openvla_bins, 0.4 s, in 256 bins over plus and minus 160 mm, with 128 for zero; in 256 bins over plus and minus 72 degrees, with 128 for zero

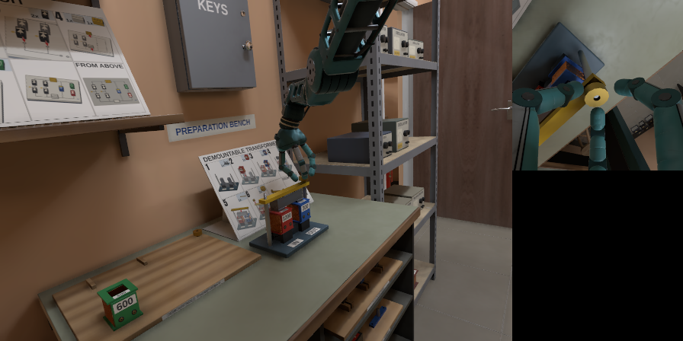R 148 14 896, 35 93 6, 81 -28 -51, 36, tips 0 -28 152, 27 16 153, -18 10 149. Base. Camera 1203, -11 -97 -20

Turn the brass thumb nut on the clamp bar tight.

127 128 127 118 40 110 73 128 129 129 127 127 127 127 129 130 128 128 128
